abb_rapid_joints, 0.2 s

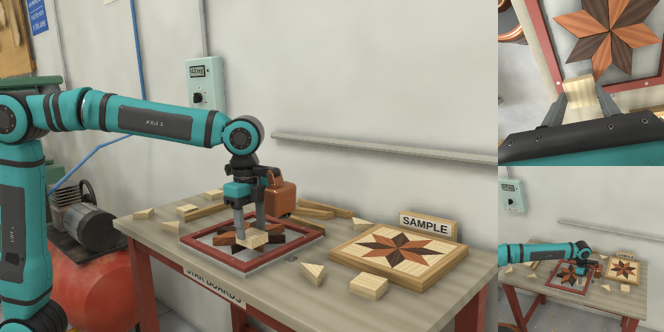R joints 26 4 98 0 78 38, 632 -279 934, 0 -1 -100, 90 44 0, 53. Camera 397 -1138 1291, 26 94 -22, 96 -28 -7
MoveAbsJ [25.9,4.0,98.1,-0.3,77.6,37.9], vmax, fine, tool0;
g_MoveTo 53.4;

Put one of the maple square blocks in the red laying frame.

MoveAbsJ [24.8,2.8,100.0,0.0,77.4,40.4], vmax, fine, tool0;
g_MoveTo 43.9;
